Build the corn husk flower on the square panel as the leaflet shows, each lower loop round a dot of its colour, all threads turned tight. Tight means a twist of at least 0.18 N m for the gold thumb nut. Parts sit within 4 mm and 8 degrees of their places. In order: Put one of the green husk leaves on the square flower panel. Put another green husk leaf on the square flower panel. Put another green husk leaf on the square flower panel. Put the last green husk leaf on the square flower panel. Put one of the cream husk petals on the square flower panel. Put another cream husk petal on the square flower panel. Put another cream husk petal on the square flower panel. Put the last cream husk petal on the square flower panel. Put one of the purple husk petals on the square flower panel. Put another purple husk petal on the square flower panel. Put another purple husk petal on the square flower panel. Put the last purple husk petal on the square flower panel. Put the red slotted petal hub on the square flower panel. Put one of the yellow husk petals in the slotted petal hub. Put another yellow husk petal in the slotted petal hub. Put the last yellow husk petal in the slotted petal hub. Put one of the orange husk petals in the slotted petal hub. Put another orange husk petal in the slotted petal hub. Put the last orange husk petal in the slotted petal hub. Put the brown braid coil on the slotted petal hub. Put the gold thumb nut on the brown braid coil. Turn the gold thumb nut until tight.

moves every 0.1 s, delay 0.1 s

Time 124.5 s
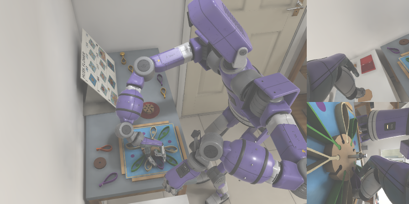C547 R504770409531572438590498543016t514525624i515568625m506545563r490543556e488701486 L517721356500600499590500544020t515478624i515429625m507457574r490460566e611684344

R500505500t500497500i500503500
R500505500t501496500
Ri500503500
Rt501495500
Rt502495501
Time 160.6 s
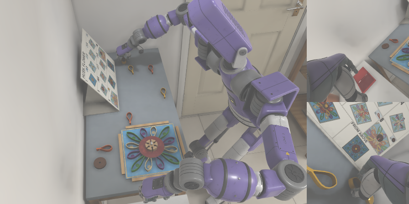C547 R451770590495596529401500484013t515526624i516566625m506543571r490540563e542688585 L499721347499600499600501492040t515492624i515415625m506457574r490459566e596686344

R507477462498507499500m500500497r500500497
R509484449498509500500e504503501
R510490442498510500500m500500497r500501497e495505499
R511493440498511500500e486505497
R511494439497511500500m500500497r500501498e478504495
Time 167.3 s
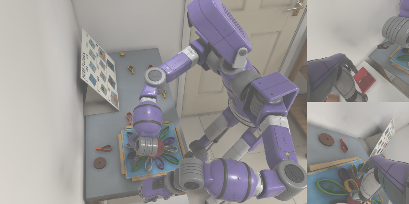C547 R483760419520596519436499577021t515522624i515572625m506543573r490540566e499696463 L499721347499600499600501492040t515492624i515415625m506457574r490459566e596687344

R494494544500490500500e474467542
R493499556500488499500e476460548
R492500562500487499500e481462550
R492500561501487499500e487467550
R492500562501487499500
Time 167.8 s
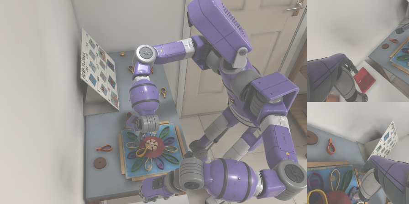C547 R479756443516596521422499563022t515521624i515573625m506543574r490541566e488679484 L499720348499600499600501492040t515492624i515415625m506457574r490459566e596686344

R493500562501487499500e492491562
R493501562501486499500
R492501560501486499500
R492501561501486500500e509500572
R493502561500487500500e517511577
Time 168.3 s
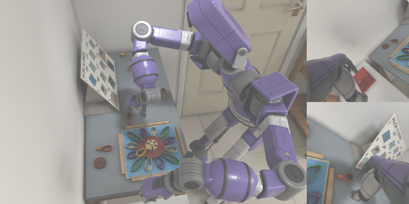C547 R475757477511596526409499541022t515521624i515573625m506543574r490541566e485672518 L499721348499600499600501492040t515492624i515415625m506457574r490459566e596687344

R493502559500487500500e527523582
R493503561500486500500e542533587 Le500499500
R492503561501487500500e556535582
R492502562501487500500e567529571
R492502563501487500500
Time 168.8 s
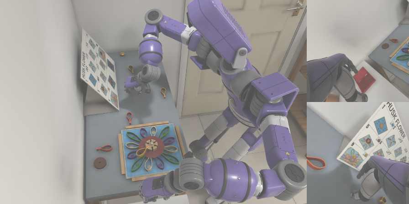C547 R471758509505596528401500516022t515521624i515573625m506543574r490541566e504685562 L499721348499600499600501492040t515492624i515415625m506457574r490459566e596686344

R493503563500486501500
R492504562500486501500
R492504563501486500500e568512523
R493503561500486500500e557509513
R493503561500487500500e544500508
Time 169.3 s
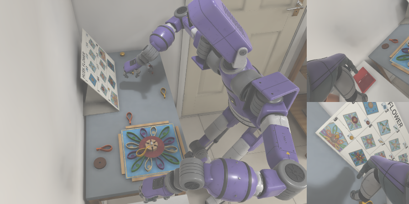C547 R467759543497596529400500490022t515521624i515573625m506543574r490541566e543694585 L499721348499600499600501492040t515492624i515415625m506457574r490459566e596686344

R493504561500487500500e530489505 Le500501500
R493506551500488501500e514480502
R495508538500491501500e502477501
R497507520501495500500e497486500
R498504508e498494500
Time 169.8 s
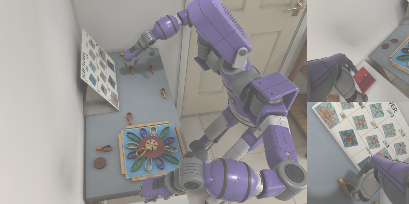C547 R463762572491596527405500469022t515521624i515573625m506543574r490541566e556687587 L499721348499600499600501492040t515492624i515415625m506457574r490459566e596686344

hold
hold
hold
R500509499e496498500
R500518499t500503500i500496500e490498499
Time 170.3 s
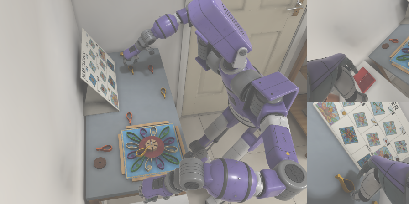C547 R463763574491596528405500467022t515521624i515573625m506543574r490541566e555686587 L499721347499600499600501492040t515492624i515415625m506457574r490459566e596686344

R500521500t500505500i500494500e490498499
R500518500t500505500e491498499
R500510500t500505500i500494500e494500499
Rt500504500i500494500e500499500
Rt500501499i500497499
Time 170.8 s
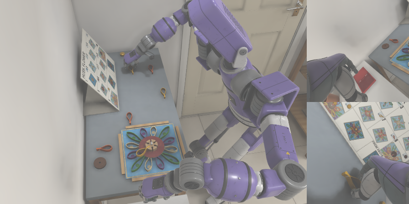C547 R463772574491596528406500467015t515525624i515568626m506543574r490541566e550685587 L499721347499600499600501492040t515492624i515415625m506457574r490459566e596686344

Rt501506499i501493498m500500498r500500498
Ri501494498m500500497r500500497
Rt501506499i501496499
R500498499m500500497r500500497
R500487499m500500497
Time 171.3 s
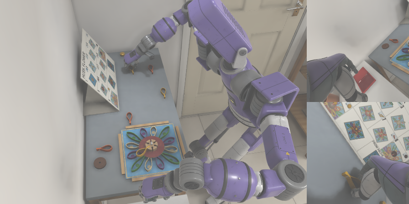C547 R463772574491596528405500467014t515526625i515566625m506543572r490541563e550685587 L499721347499600499600501492040t515492624i515415625m506457574r490459566e596686344

R501475498500501500500t500504499r500501498e507486500
R504469488500505500500e508487500
R507468475501511500500
R511475458502518499500
R515486445502522499500t501506499i501494499m500500499r500500499
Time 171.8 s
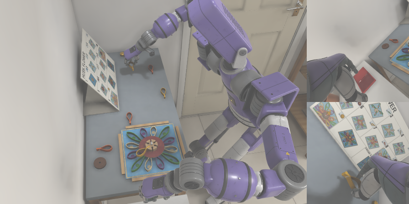C547 R465759568493595529403500475014t515526624i515566625m506543569r490541561e554681587 L499720348499600499600501492040t515492624i515415625m506457574r490459566e596686344

R516490439502525500500t501507499i501493499m500501498
R516490439502526499500t501508498i501492498m500500497r500500498
R516492439503526498500t501508498i501491498m500500497r500501498
R517493439503526498500t501509498m500500497r500501497
R514494451503521498500e435512461
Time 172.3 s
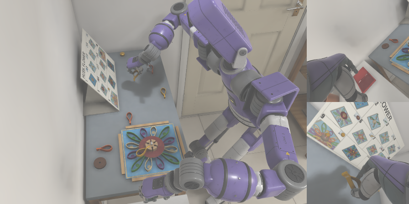C547 R474753537508594532402502521014t515526624i516566626m507544566r490542559e529688581 L499721348499600499600501492040t515492624i515415625m506457574r490459566e596686344

R511496463503515498500m500501498r500501498e451506463
R509497469502513498500e460501464
R510499467501514498500e461492460
R512497456502518498500e454476444
R515495445503524498500t501508499i501492498e452469425
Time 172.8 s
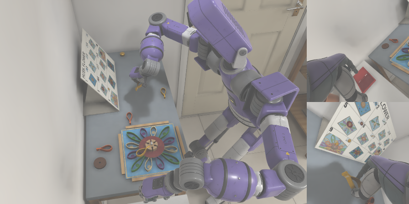C547 R481750515520593530414502550014t515526624i516566626m507545563r490543556e503690561 L499721348499600499600501492040t515492624i515415625m506457574r490459566e596687344

R517494440504527497500t501508498e461470417
R519495440503527497500e474473421
R519495440502527497500i501491498e487472423 Le501496500
R519497438502527496500e495476426
R518498438501527496500e499493437 Le499502500
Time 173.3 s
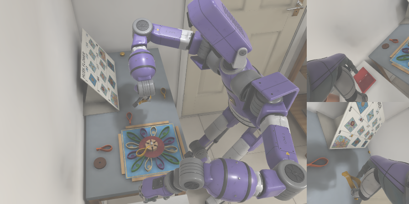C547 R490748484536590523446501584014t515526624i516566626m507545563r490543556e485674520 L499721348499600499600501492040t515492624i515415625m506457574r490459566e596686344

R518499438500528496500e501507448
R519501439500528496500e503515455
R519501440500527496500e506515458
R520501440499527496500e508514461
R519502441498526496500
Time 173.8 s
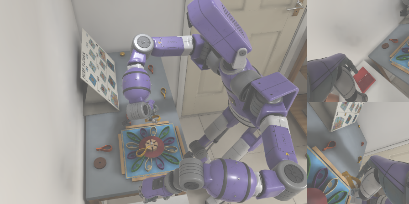C547 R500747454548588505490499599014t515526624i516565626m507545563r490543556e486676490 L499721348500600499600500492040t515492624i515415625m506457574r490459566e596687344

R517511448498523496500
R514518458498520497500
R509523472498514498500
R504524485498507499500
R501517494499503500500
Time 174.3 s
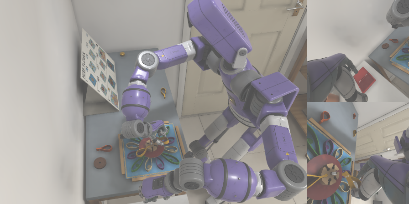C547 R509753425550585483532499595014t515526624i516565626m507545563r490543556e491686475 L499721347499600499600501492040t515492624i515415625m506457574r490459566e596687344

Rt501507499i501493498
Rt500504500i500495499m500500501r500499501
Ri500496499m500499503r500499502
Rt500505499r500499503
R501502500500499500500m500500503
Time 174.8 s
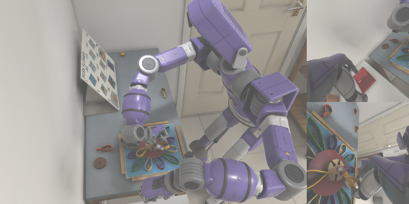C547 R509757424550585482535500594015t515525625i515565626m507545563r490543557e492689474 L499721347499600499600501492040t515492624i515415625m506457574r490459566e596687344

R501504501500498499500
R501505501
R500505501
R499503501500500501500
R498502501500500502500m500500501r500499501
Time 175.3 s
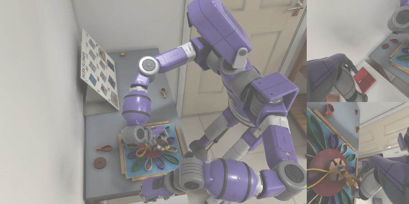C547 R510759424551584482533500594014t515526624i515566626m507544567r490542559e492690473 L499721347499600499600501492040t515492624i515415625m506457574r490459566e596687344

R500504500502500505500
R503506499504500509500
R505506498504500511500
R504507498504500512500
R503508499503500509500
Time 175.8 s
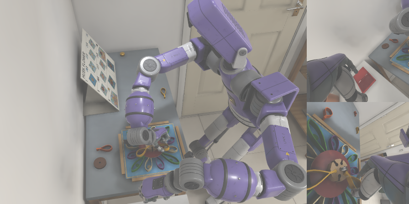C547 R510761424540591486533500594014t515526624i515566626m507544567r490541560e493689471 L499721347499600499600501492040t515492624i515415625m506457574r490459566e596687344

R502508500502500506500
R501507499501501503500
R500505499
R500503499500501500500
R500501500
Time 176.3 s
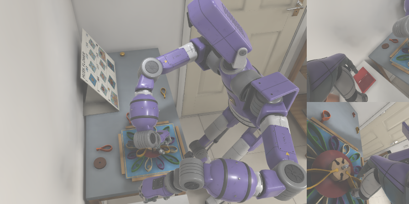C547 R510765424531595489534500594014t515526624i515566626m507544567r490541560e494689469 L499721347499600499600501492040t515492624i515415625m506457574r490459566e596687344

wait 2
Rt500503499i500496499
Rt500501500i500498500
Rt500499500i500501500
Rt500499500
Rt500498500i500502500
Rt500498500i500503500
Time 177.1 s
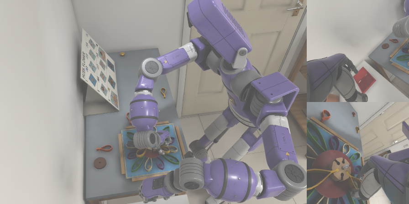C547 R510766423531595489535500594017t515524624i515568626m507544568r490541560e494689469 L499721347499600499600501492040t515492624i515415625m506457574r490459566e596687344

Rt500496500i500504500
Rt500498500i500504500m500500502r500500502
Rr500499504
Ri500501500m500499505r500499504
Rm500499505r500499504
R500496500r500500502
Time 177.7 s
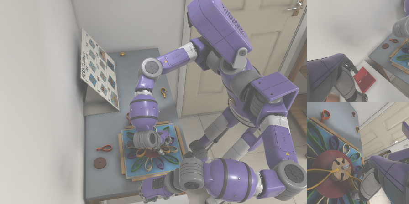C547 R510766423531595489535500594022t515521624i515573626m507544570r490540564e494689469 L499721347499600499600501492040t515492624i515415625m506457574r490459566e596687344

R500492500
R500487500e500488500
R500484501t500499500
R500483507500502500500
R500485516500505499500
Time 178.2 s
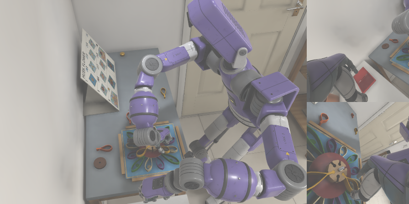C547 R510760424531595489535500594022t515521624i515573626m507543574r490540566e494684470 L499720347499600499600501492040t515492624i515415625m506457574r490459566e596686344

R500490534499511498500
R499497551498515497500
R500501560498518496500
R500501562498519495500
R501501563498519495500e496495579
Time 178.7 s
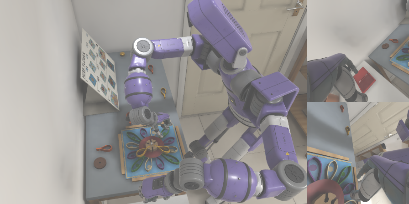C547 R510756444530593480554501584022t515521624i515573626m507543574r490540566e485679495 L499721348499600499600501492040t515492624i515415625m506457574r490459566e596687344

R501502564498519496500
R501503564497519496500
R501504563497518497500e525516585
R501505562497518497500e537523585
R501505564497519497500e549523580
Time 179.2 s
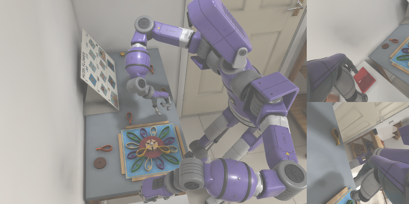C547 R511757477526589464580501560022t515521624i515573626m507543574r490540566e490680540 L499721348499600499600501492040t515492624i515415625m506457574r490459566e596687344

R501505563497518498500
R502506561497518498500
R502507561497518498500
R501507558497517498500
R501509547498514499500
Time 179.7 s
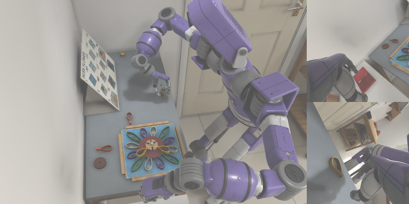C547 R512760510515585450596500529022t515521624i515573626m507543574r490540566e522690577 L499721348499600499600501492040t515492624i515415625m506457574r490459566e596687344

R501510530499508500500
R499508515500504500500
R499504506
hold
hold
